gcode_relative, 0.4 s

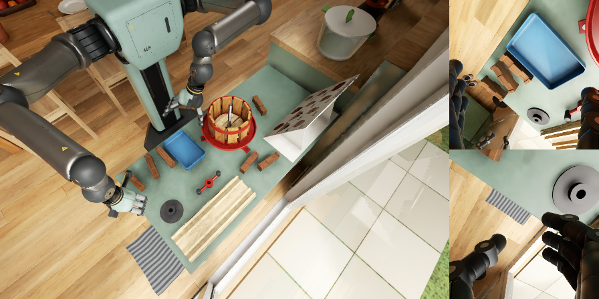R 546 -484 135, 1 0 -100, 77 64 1, 40, tips 0 -30 145, 23 28 147, 0 28 147, -23 28 146. L 416 -118 215, -17 -36 -92, 76 54 -35, 126, tips 0 76 145, 23 -74 147, 0 -74 147, -23 -74 147. Base. Camera 883 -360 912, -31 33 -89, 70 71 2

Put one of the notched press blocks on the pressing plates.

T1 G91 G1 X0.0 Y0.0 Z0.0 A0.0 B0.0 C0.0 S39.8
T2 G91 G1 X-11.0 Y-53.6 Z-30.0 A3.3 B12.1 C30.3 S126.1
